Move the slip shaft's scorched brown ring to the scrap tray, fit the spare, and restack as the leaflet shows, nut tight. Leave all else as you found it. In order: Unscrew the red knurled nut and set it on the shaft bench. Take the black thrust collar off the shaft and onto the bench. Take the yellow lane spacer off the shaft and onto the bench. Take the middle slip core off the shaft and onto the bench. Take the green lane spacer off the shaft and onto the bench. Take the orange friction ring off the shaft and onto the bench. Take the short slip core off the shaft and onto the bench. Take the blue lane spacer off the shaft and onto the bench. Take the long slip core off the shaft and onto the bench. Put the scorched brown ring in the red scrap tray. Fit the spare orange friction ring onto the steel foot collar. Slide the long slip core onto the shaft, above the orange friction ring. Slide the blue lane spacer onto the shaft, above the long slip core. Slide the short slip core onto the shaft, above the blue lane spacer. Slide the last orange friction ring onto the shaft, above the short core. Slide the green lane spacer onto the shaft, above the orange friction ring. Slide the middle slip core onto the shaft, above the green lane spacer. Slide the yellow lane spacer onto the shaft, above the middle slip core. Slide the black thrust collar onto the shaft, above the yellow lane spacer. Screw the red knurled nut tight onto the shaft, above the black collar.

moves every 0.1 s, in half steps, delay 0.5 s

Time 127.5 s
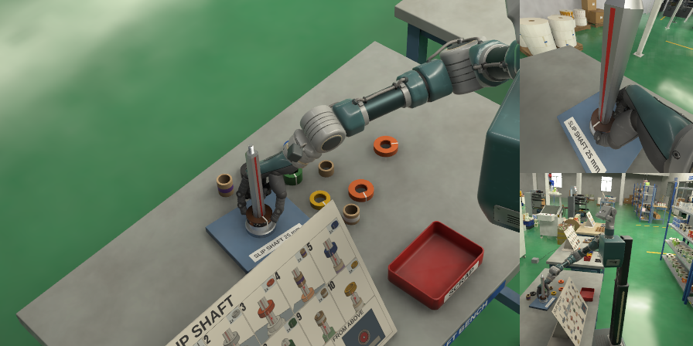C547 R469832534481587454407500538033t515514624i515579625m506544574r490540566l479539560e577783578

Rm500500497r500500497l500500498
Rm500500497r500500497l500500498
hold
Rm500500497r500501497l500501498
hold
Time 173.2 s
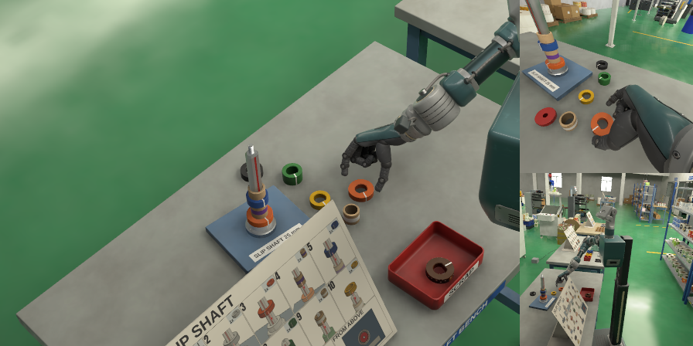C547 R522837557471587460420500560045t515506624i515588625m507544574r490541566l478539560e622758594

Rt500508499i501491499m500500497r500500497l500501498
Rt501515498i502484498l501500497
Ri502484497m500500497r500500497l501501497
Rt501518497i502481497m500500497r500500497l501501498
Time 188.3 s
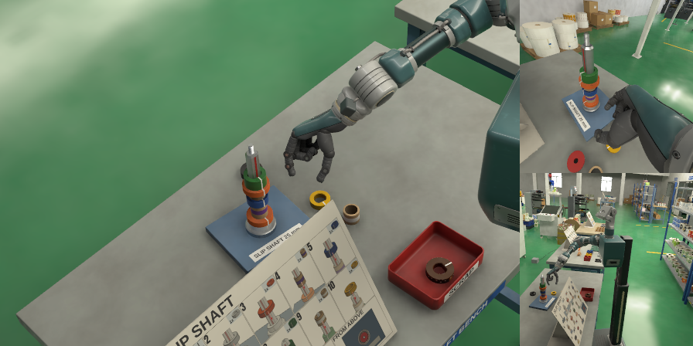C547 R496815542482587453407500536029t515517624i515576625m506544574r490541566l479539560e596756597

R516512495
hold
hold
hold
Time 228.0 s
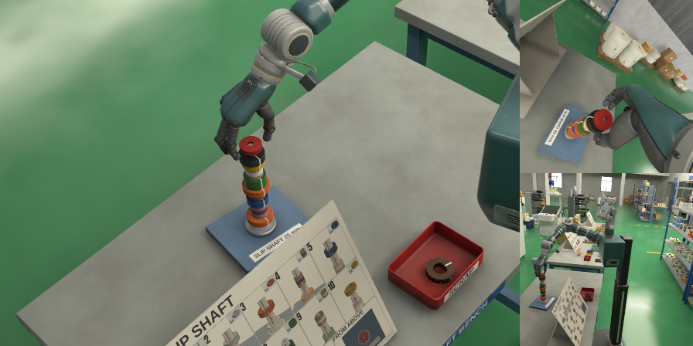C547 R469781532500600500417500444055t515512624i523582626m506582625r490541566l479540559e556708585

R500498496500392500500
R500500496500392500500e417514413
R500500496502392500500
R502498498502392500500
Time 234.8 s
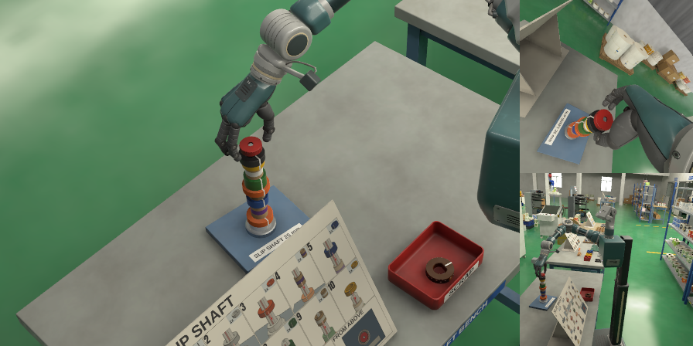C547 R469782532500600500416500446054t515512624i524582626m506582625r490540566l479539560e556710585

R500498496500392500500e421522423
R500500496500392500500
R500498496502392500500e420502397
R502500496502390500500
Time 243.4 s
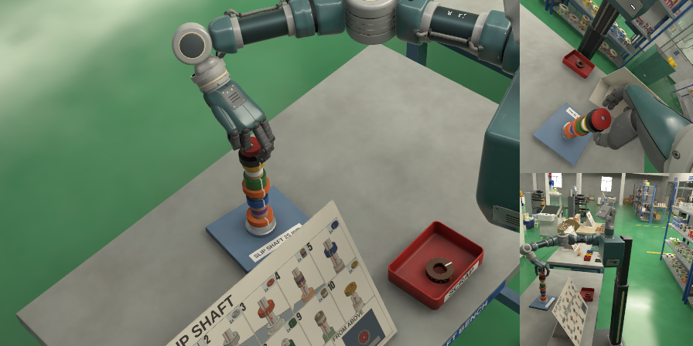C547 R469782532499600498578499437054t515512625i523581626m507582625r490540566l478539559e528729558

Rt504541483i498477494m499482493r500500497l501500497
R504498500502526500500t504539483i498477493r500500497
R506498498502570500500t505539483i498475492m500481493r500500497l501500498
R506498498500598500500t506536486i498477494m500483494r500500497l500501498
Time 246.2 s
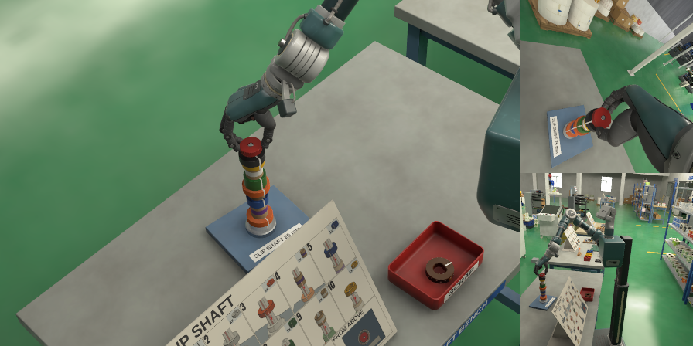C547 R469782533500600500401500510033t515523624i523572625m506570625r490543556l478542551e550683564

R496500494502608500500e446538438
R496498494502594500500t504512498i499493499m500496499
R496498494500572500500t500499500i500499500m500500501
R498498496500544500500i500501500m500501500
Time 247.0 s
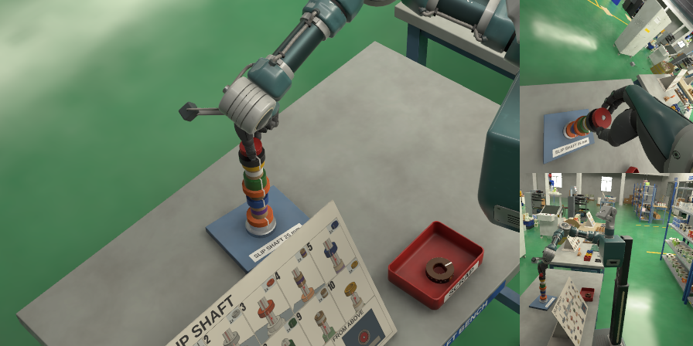C547 R469782532500600500510500600034t513523624i523573625m505570625r490543556l478542551e530708555

R502498498500392500500i500508500m501510500r500498506e548470561
R502500498500392500500t501495500i500503500m501507500r500498506l501497504
R502500498500392500500m500501500r500500502l501499504e562490572
R502500498500392500500m500499500r500500502l500499504
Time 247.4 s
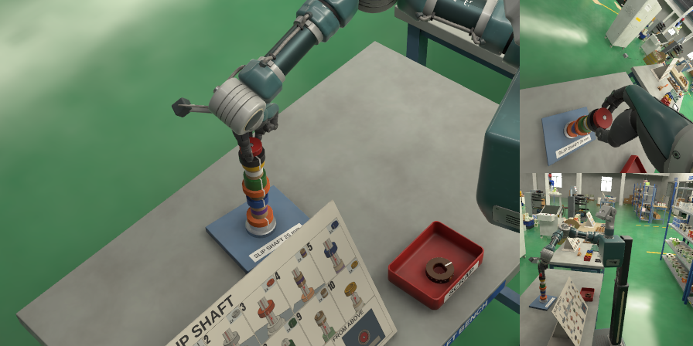C547 R469782532500600500510500600040t513520624i523576625m505573625r490543556l478542551e528710554

R502500498498392500500r500500502e568506568
R500500498498400500500l500500502
R500498498498412502500r500500502e546504539
R500500498498420500500r500500502e533500524
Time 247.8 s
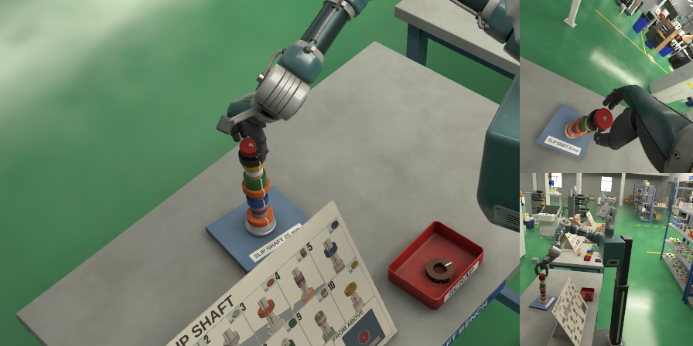C547 R469782532500600500437500577056t514512624i523582626m506583625r490540562l479539555e538704566

R498500498498428500500
R498498500498434502500
R498498500498438502500e511532519
R500500500500438502500
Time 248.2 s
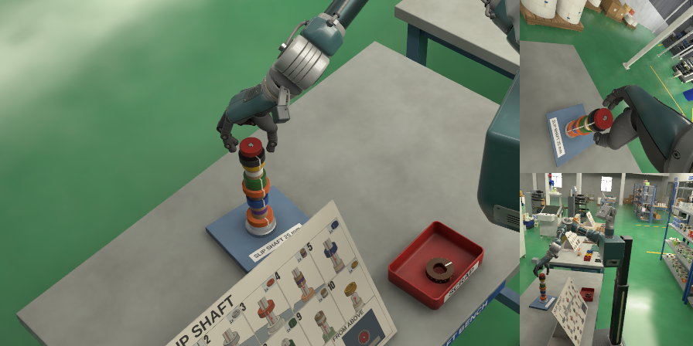C547 R469782532501600501401501513055t515512624i523582626m506582625r490540564l478539559e551704579

R500500496500434500500
R500502496500430500500
R500500496500424500500e474562492
R500500496500412500500
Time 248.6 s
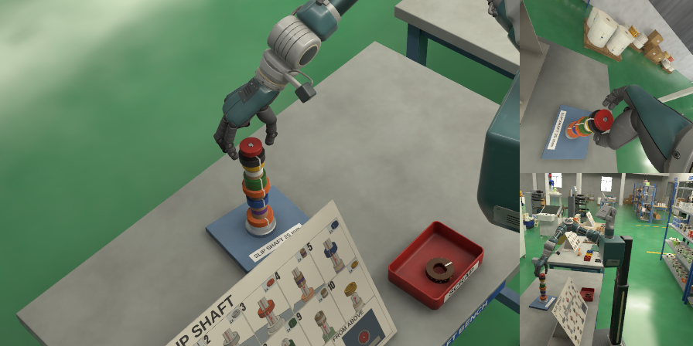C547 R469782532500600500408500462055t515512624i523582626m506582625r490540565l478539559e556706584

R500498496500402500500
R500500496500396500500e430536441
R500500496500392500500
R500498496500390500500
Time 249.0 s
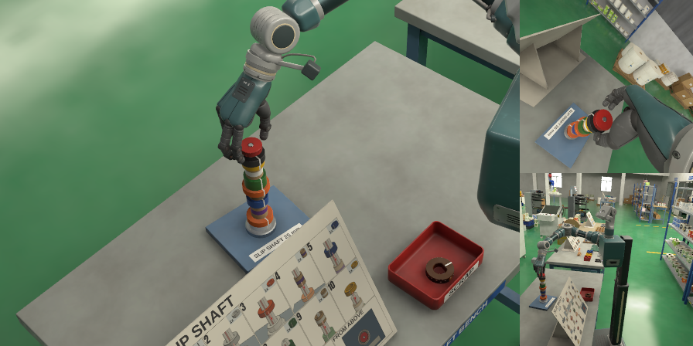C547 R469782532500600500436500423055t515512624i523582626m506582625r490540565l478539559e555718587

R502500498502392500500
R502498498504392500500
R502498498504398500500t500504500i501496500m500496500
R502498496504418498500t500510500i501491500m500491500
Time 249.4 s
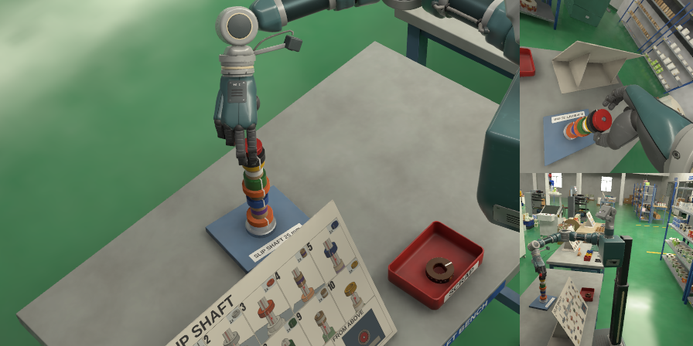C547 R469782532500600500503500400055t515512624i523582626m506582625r490540565l478539559e545728579

R502498498504444498500t500512500i500488500m500488500
R502498500504472500500t500501500i500499500m500499500
Rt501512498i499495499m500496499r500500499l501500499e493480482
R502498500t502528492i498486496m500489496r500500497l501500497
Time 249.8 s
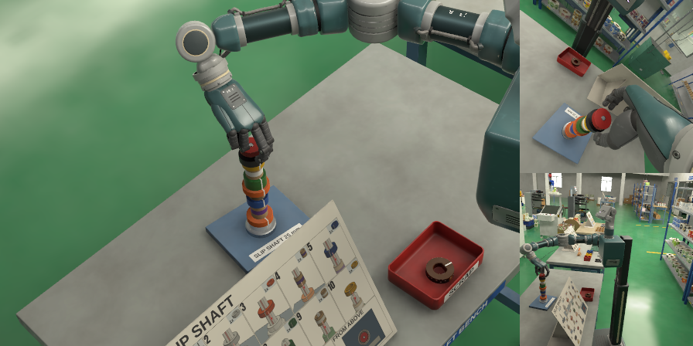C547 R469782532499600499566500425055t515512624i523582626m506582625r490540565l478539559e529731560

Rt504535488i498483495m500484494
Rt504527491i499485496m500489496r500500497l501500497
R504498498502512500500t504529491i498482496m500487496r500500497
R504498498502552500500t504528491l500500498
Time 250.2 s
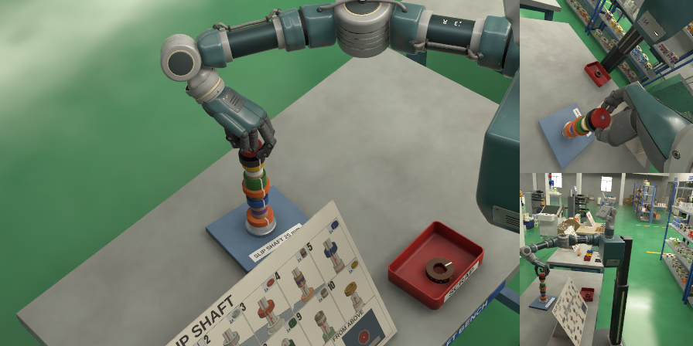C547 R469782532500600499592499460040t515519624i524574626m506573625r490540565l478539559e523729548

R504498498500590500500r499500497l500500498
R504500500498606502500t504528491i498484496m499489496l500500498
R506500498500608502500r500501497l500501498
R506500496500608500500t505529491i498484496
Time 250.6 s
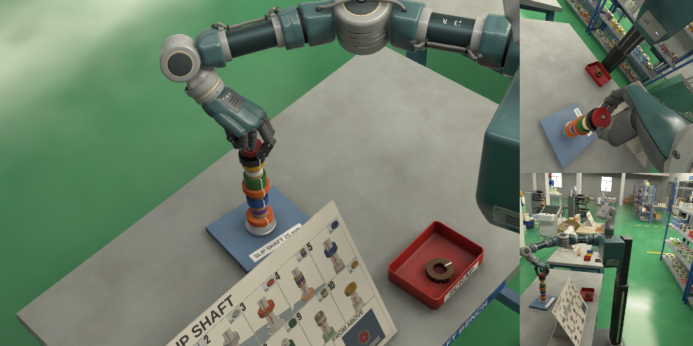C547 R468782532500600500591500459033t514524624i524573625m506571624r491540562l479539556e523726548

R504500496498608500500t506527492i498485496m500490497l500501499
R504500494500610502500t507526492i498486496r499501499l500501499
R504500494500608502500t507525493i498487497m500491497e569432554
R506500494498600502500t507524493r500501499l500501499
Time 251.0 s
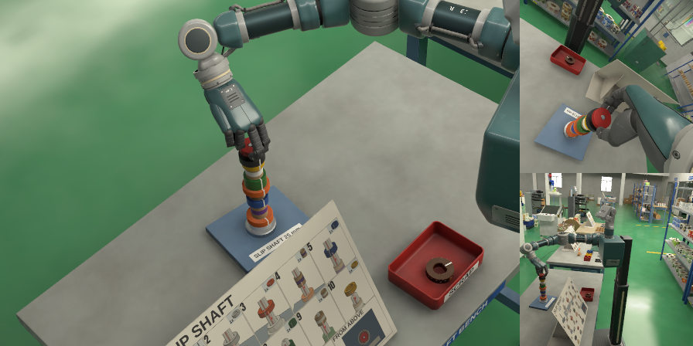C547 R468782533500600501550501413033t513523624i524572625m506570624r490540559l479539553e530728562

R506500494500592500500r500502499e539412513
R504500492500580500500
R504500492500570500500t507525493
R505500490500564502500e489392445
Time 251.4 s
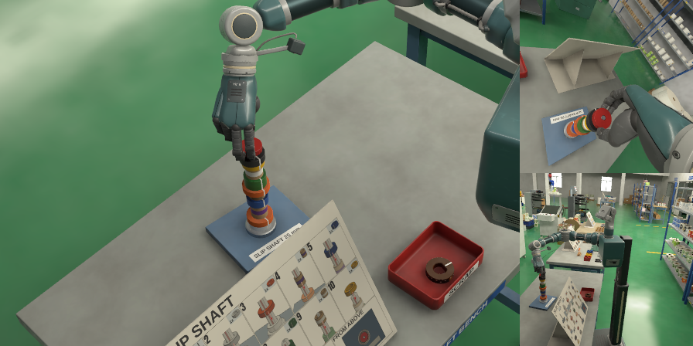C547 R468782533500600501483501401033t512522624i524571625m505570624r490541557l478541552e546728580

R503500490502558500500e474372408
R503500492502548500500e467386392
R504498494502540500500t508526493e474422408
R504500494500538500500e485462449
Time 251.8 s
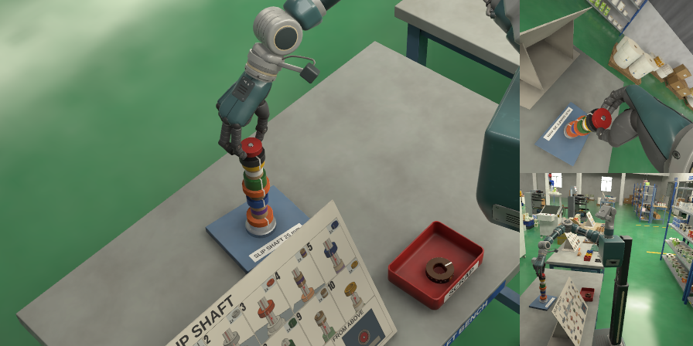C547 R468782533500600500425500434033t513522624i524571625m505569624r490543556l478542551e555708584

R504500492500538500500e493496488
R503500492502536500500e497516514
R503500490502550500500e492536528
R501500490502576500500e482556533
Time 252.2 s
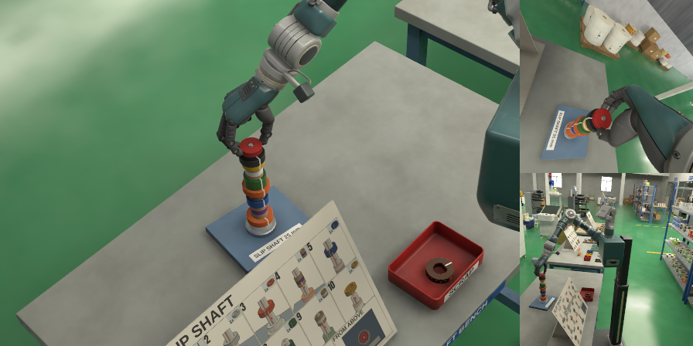C547 R469782533500600500404500474033t513522624i524571625m505570624r490543556l478542551e551684567

R501500490500596500500e465572522
R499500490500604500500e450576501
R497500490502606500500t506524493e441586488
R497500490502608500500e439584476
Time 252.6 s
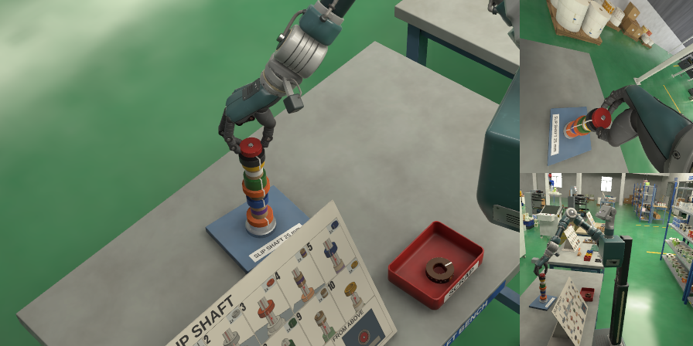C547 R469782533500600500400500497033t514522624i524572625m505570624r490543556l478542551e550681563

R497500492502608500500e439564454
R497500492502608500500e444542438
R497498492502598500500t504514497i499492498m501495499e454534441
R496498494502576500500t500501500i500499500m500499500e467530456
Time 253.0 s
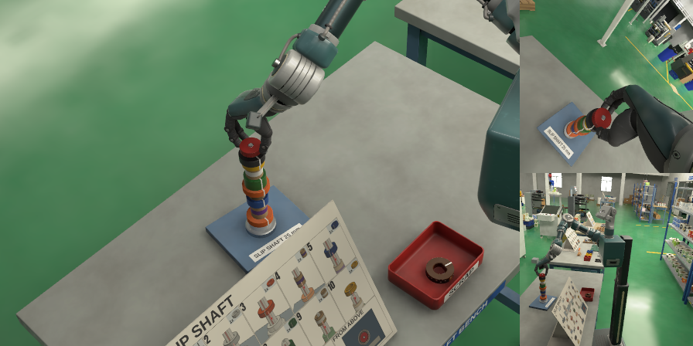C547 R469782533500600499424500565033t514522624i524572625m505570624r490543556l478542551e544693567

R498498496500550500500t500499500i500501500m500500499
R498500496500524500500t501498500i500501500m500500499
R500500496500488500500t502498500i500501500m500501500
R500498496500440500500t501497500i500502500m500501500e520478527
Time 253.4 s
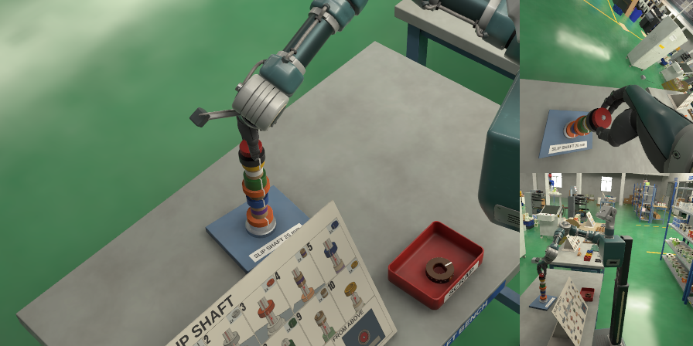C547 R470782532500600500493500600034t514523624i524572626m505570625r490543556l478542551e532707559

R500498498500406500500t501492500i500507500m500507500r500499502l500499501
R502500498500392500500t501492500i500508500m501510500r500498506l501498505e546472559
R502500498500392500500i500504500m501508500r500499504l500499504
R502500498500392500500t501498500m501502500r500497504l500499503e560488570
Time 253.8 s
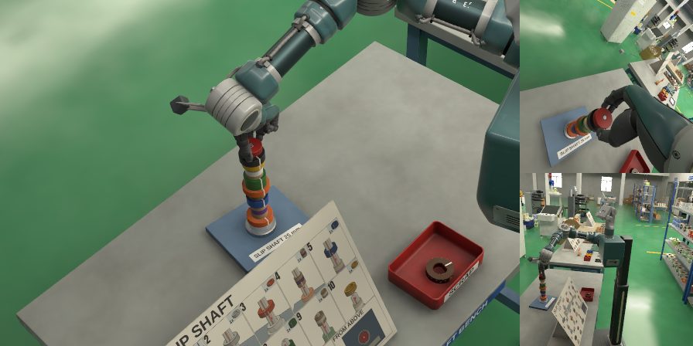C547 R469782532500600500522500597038t513521624i524575626m505573625r490543556l478542551e528711553

R502500498500392500500m501498500r500498504l500500502
R502500498498392500500e566504568
R500500498498398500500l501500502
R500498498498410502500r500500502e549506543
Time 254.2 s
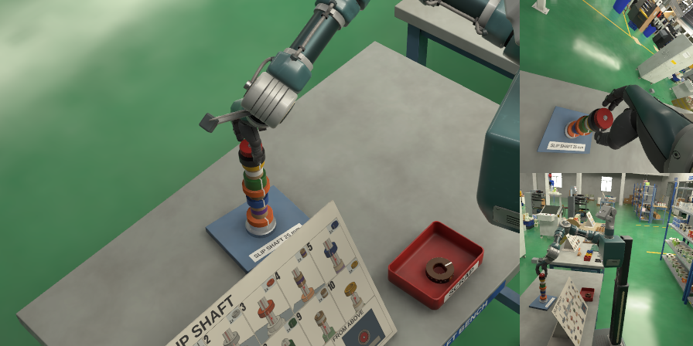C547 R469782532500600500457500590054t514513624i524582626m505582625r490541560l478540554e534706562

R500500498498418502500l500500502e536498526
R498498500500426500500r500501501l500500502
R498498500500434500500
R498498500498438502500e511532519
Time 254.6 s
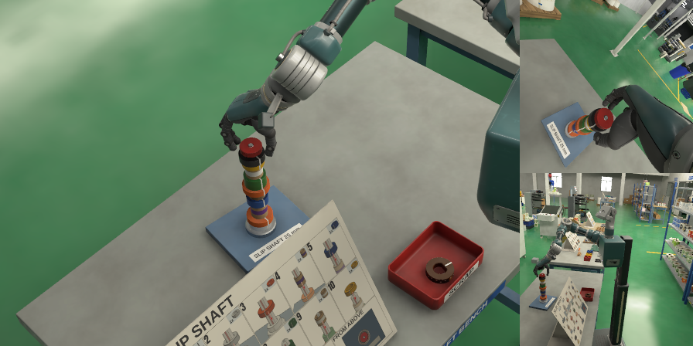C547 R469782532501600500405501533055t515512624i524582626m507581625r490539564l478540557e547704576

R500500500498438502500
R500498498498434500500
R500500496500432500500
R500500496500426500500e476564494
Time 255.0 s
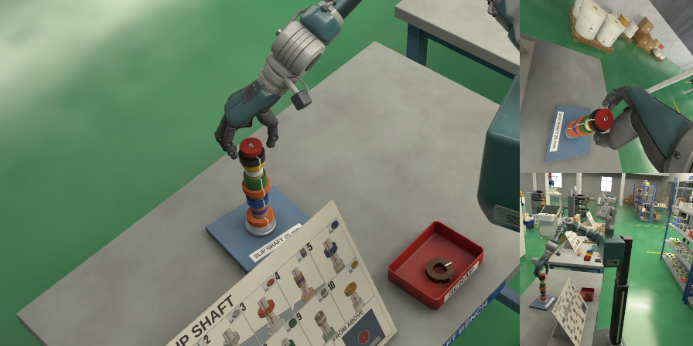C547 R469782532501600501403501475055t515512624i524582626m507581625r490540566l478540559e555704582

R500500496500414500500
R500500496500402500500
R500500496500396500500e431540444
R500500496500394500500
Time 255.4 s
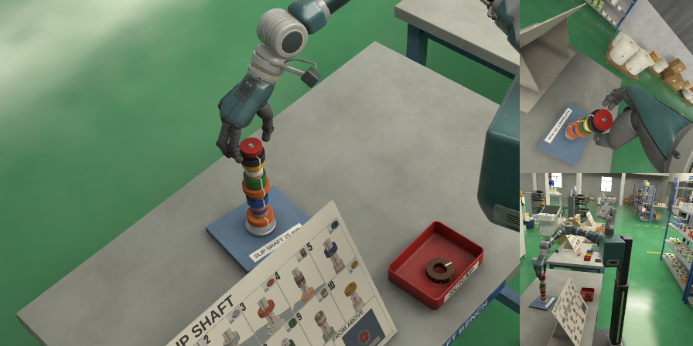C547 R469782532500600500425500434055t515512624i524582626m507581625r490540566l478540559e556714586

R500498496500392500500e417508413
R502500496502392500500
R500498496502392500500
R502498498504394500500t500503500i500497499m500498500e433494392
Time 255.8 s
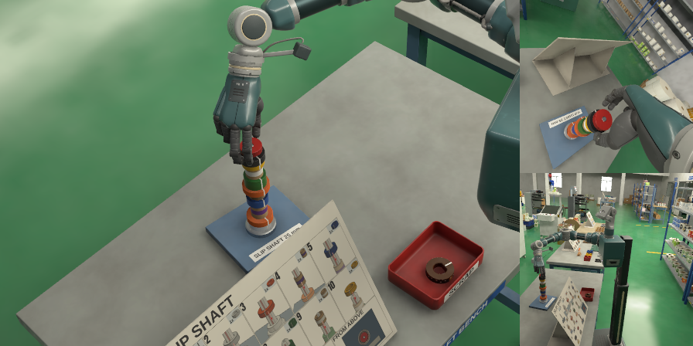C547 R469782532500600500480500402055t515512624i524582626m507581625r490540566l478540559e549727583

R502498498504414500500t500509500i500492499m500492500
R502496498504438500500t500512500i500488500m500488500
R502500500504466500500t500504500i500496500m500496500
R502498500t501510498i499496499m499496499r500500499l501500499e490484475
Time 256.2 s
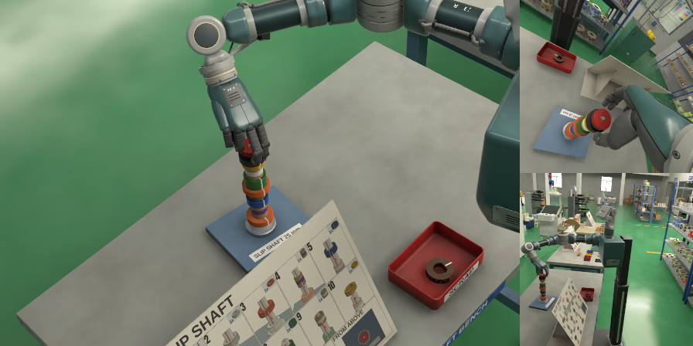C547 R469782532499600499555499416055t515512624i524582626m507581625r490540566l478540559e533730566

Rt502525493i498488497m499491496r500500497l501500498e495488486
Rt504539484i498479494m499483493l501500497e495486488
Rt505539484i498478494m500483493r500500497
Rt505540483i498476493m500481493r500500497l500500498
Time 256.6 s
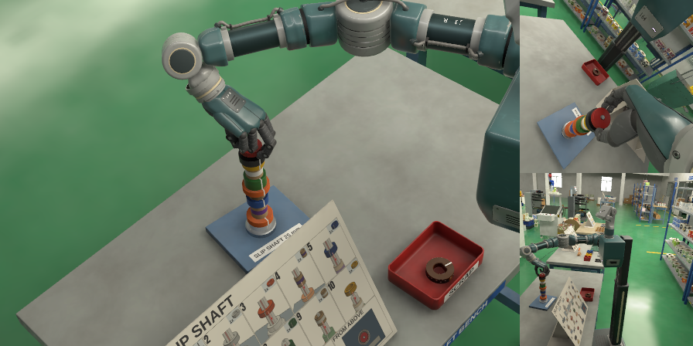C547 R469782532500600499591500458037t515520624i524573625m507572625r490540566l478540559e524729550

Rt504537485i498477494m500483494r500500497l500500498
R504498498500506500500t503530490i498482496m499487496r500500497l500500498
R504498500500542500500t503529490i498483496m499488496r500500497l500501498
R504500500500582500500t504526492i498485496m499489496l500501498
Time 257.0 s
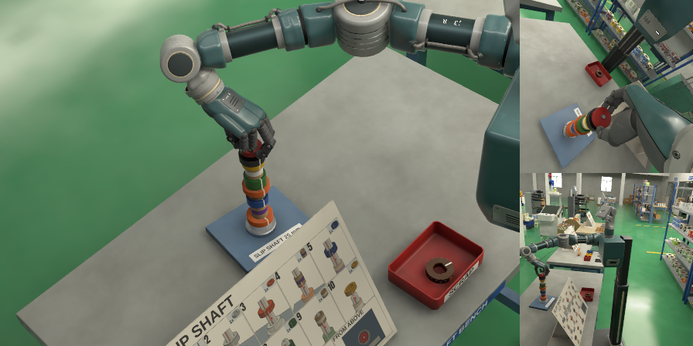C547 R468783532500600500592500460032t515524623i523573625m506570624r490540563l479540557e523728548

R504500498500602500500t504522494i498487497m500491497r500501498l500501498
R506500498500606500500t505523493l500501498
R506500496500606500500r500501499
R506500496500606500500
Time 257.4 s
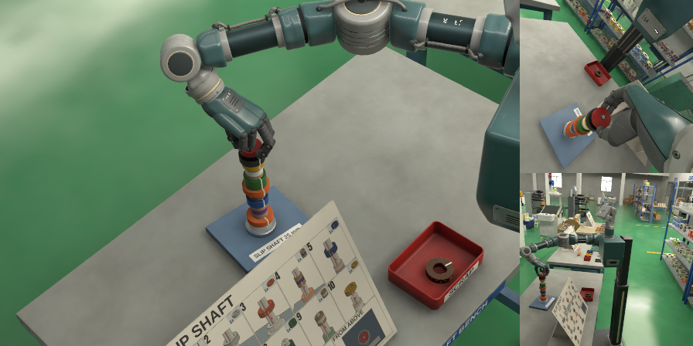C547 R468782532500600500590500456032t514524624i524572625m506570624r490540560l479540554e523727548

R506500494500606502500t506526492i499487497m500490497r499501499
R506500494500606502500t507528492i499486497
R506500494498600502500r500501499e558418540
R504502492498594502500t508527492r500502499
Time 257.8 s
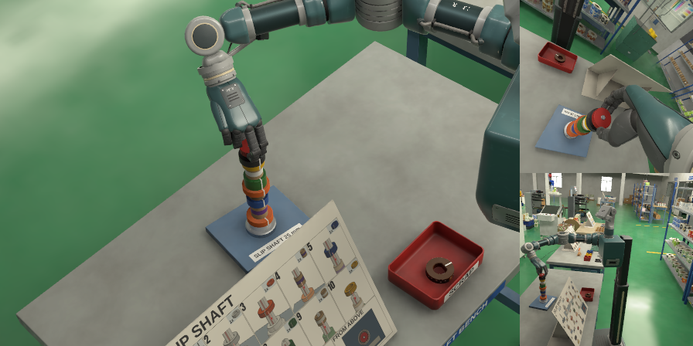C547 R468782533500600501546501411033t513523624i523572625m506570624r490541557l478541552e533728565

R504500492500584500500t508527492i498487497
R504500492500570500500t508525493e511418485
R505502490500562500500t508524493i498488497m499491497e494404462
R505502490500558500500e482392437
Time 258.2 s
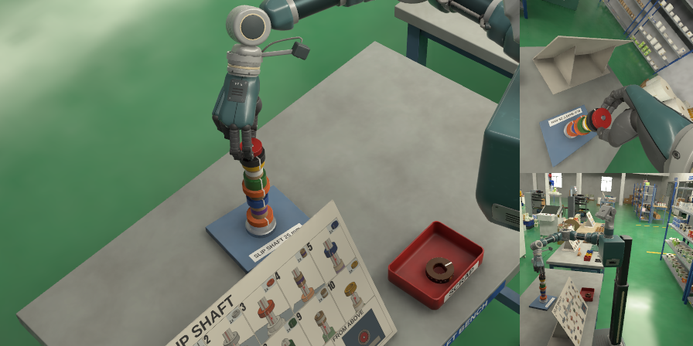C547 R468782533500600501462501407033t512523624i524571625m506570624r490542556l478542551e549727583

R505500490502550500500e473390414
R503500492502544500500t509524493e470402402
R504500494502542500500t509525493e475430414
R504500492500540500500e485468453
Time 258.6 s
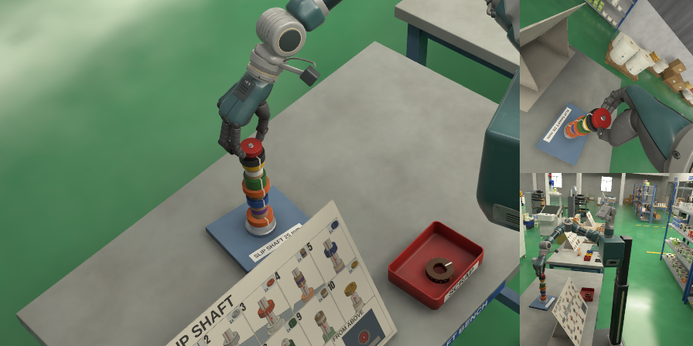C547 R468782533500600500418500443033t513523624i524571625m506570624r490543556l478542551e555707584

R505502490500544500500e492506499
R503502490500562500500e492540532
R501502490502582500500t507525492i499486496e482564537
R501500490502580500500e472564524
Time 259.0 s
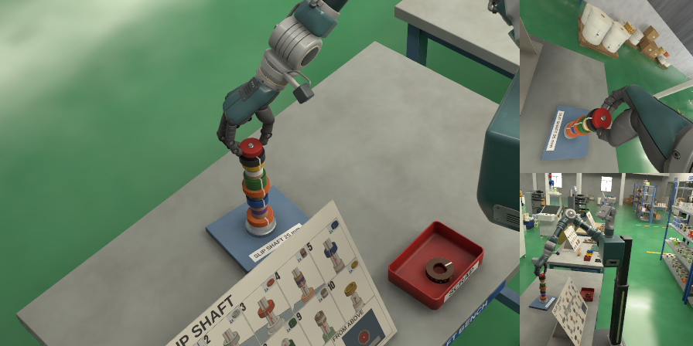C547 R469782533500600500403500476033t514523624i523572625m505569624r490543556l478542551e551684567

R501500490502564500500e471554510
R501500492502538500500t510527491i498485496m500488496e480534503
Rt512528492
R500500494500504500500t514528492
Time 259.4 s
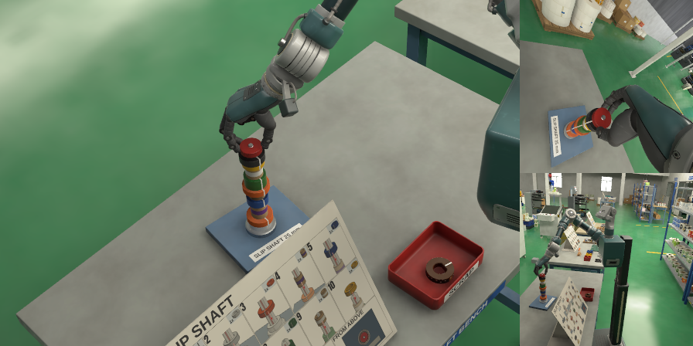C547 R469782533500600499401500516033t514523624i523572625m505570624r490543556l478542551e550683565

Rt514527492
Rt513523494i498488498m500489497
Rt505510498i499495499m500495499
Rt499500500i500500499m499500500
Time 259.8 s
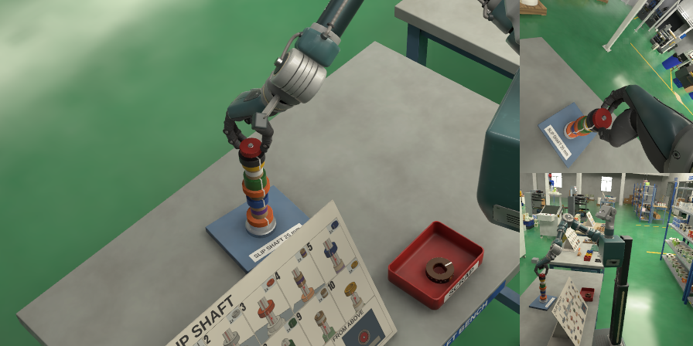C547 R469782533500600500414500552032t510524623i524571625m506571625r490543556l478542551e545693568

Rt500499500i500501500m500501500
R500500494t501499500i500502500m500502500
Rt502498500i500502500m500502500
Rt502495500i500504500m500504500
Rt503492500i500506500m500508500r500499502l500500503
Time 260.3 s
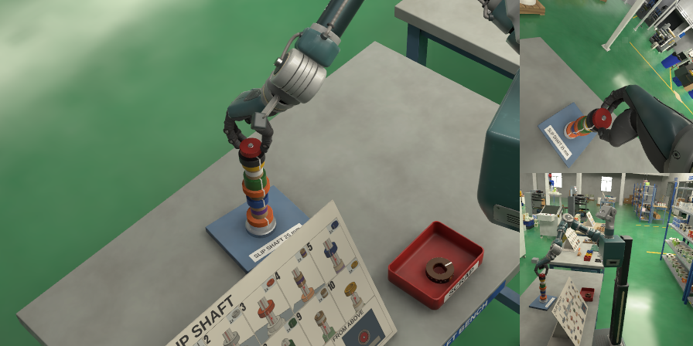C547 R469782533500600500415500552034t509523624i524572625m506571625r490543556l478542551e545694568

Rt504494500i500504500m501506500r500498506l500499504
Rm501502500r500498504l501498506
Rt503500500r500498506
Rr500499505l500500502
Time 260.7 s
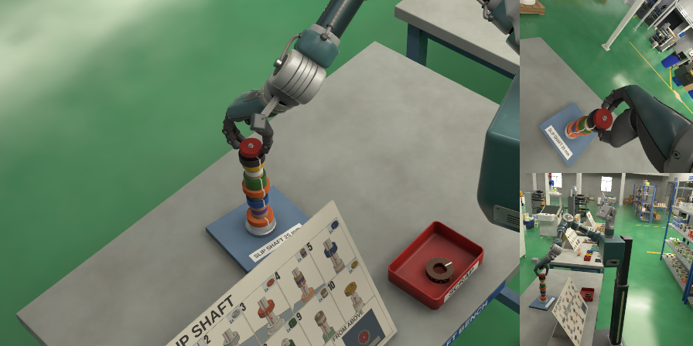C547 R469782532500600500415500552039t509520624i524574625m506574625r490543556l478542551e545694568

Rm500499500l500500502
Rr500500502
hold
hold
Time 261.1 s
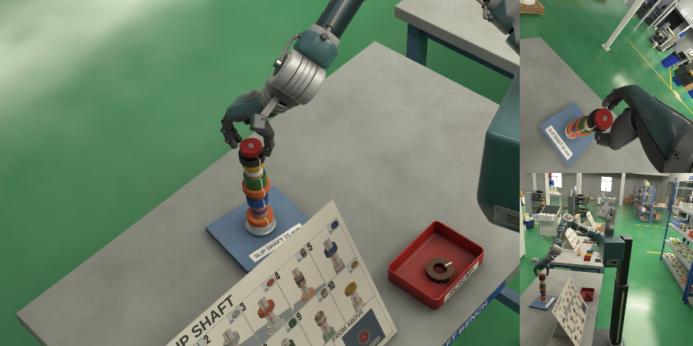C547 R469782532500600500415500552051t514514624i524579625m507580625r490541561l478540556e545694568

Rl501499501
R500500496
R498500496
hold
R500500496
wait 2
R502500498
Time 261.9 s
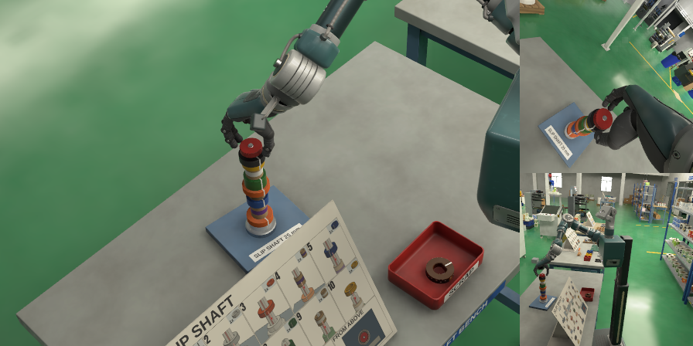C547 R469782532500600500415500553050t515514624i524579625m507579625r490540566l479539560e545694568

R504500500t500503500i500498500m500497500
Rt500508500i500492500m500492500
Rt500501500i500498500m500498500
Rt501511499i499495500m500496499r500500499l500500499
Rt502526494i498488498m499488497r500500497l500500498
Rt504540485i498480495m499481493l501500497
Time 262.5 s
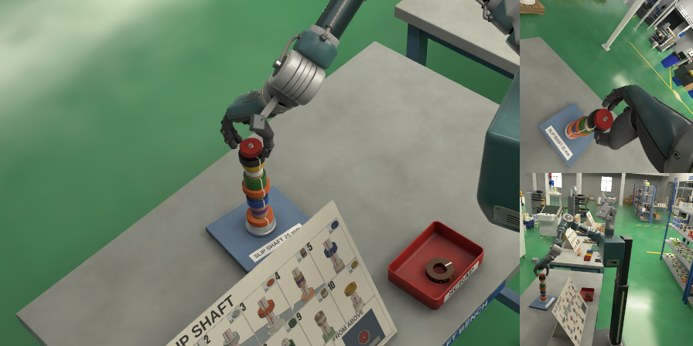C547 R469783532500600500415500552050t515514624i524579625m507579625r490540566l479539560e544694568

R500498498500504500500t504540483i498480494m499481492r500500497
R500498498500522500500t504541482i498478493m499479492r500500497l501500497
R498498498500546500500r500500497e475530490
R500498498502570500500t505540483i498479494r500500497l500500498e461552485
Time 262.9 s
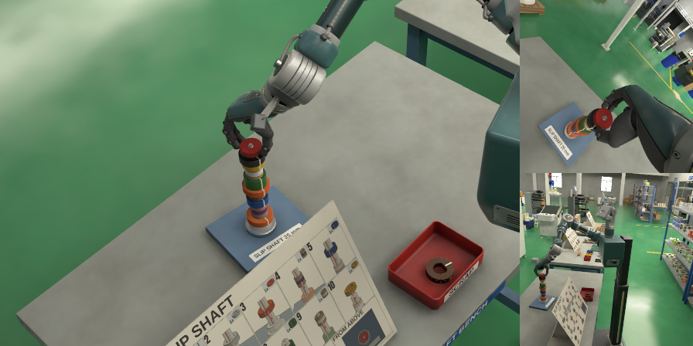C547 R469783532500600500415500552037t515522624i523573625m507573625r490540565l479539559e545694568

R502498500502578500500t509536486i498483496m500480493r500500497l500500498
R504498500502554500500t512531489i497486496m500483494l500501498
Rt515526493i496490498m500487496r500501498l500501498
Rt516521495i496492498m500489497
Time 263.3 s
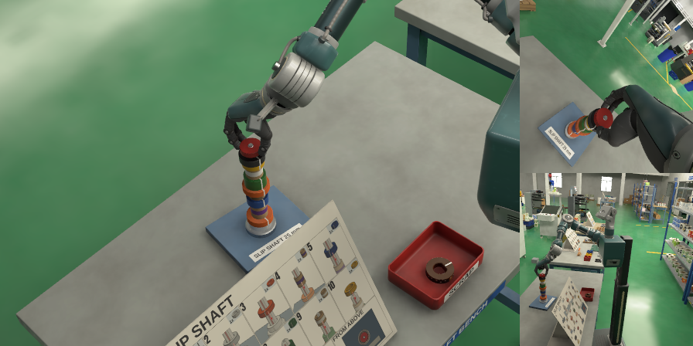C547 R469783532500600500421500561033t513524624i524571625m506573625r490540561l479539556e544694567

Rt517517496i496494498m500491497l500501499
Rt513512498i498496499m499493498
Rt503504500i499498500m499497500
Rt497500500i500499500m499500500l500499501
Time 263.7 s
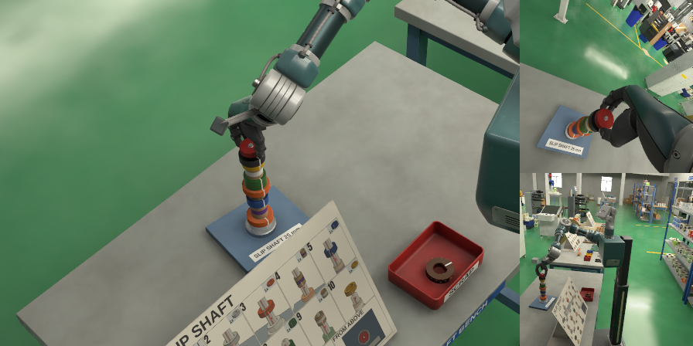C547 R468783532499600500453500588032t506525623i526569625m506573625r491540558l479540553e536702563

Rt497499500i500500499m500501500
Rt498499499i500501499m500502499
R502500498t499499499i500501500m500503500
Rt500494499i499505500m500506500r500500502l501500501
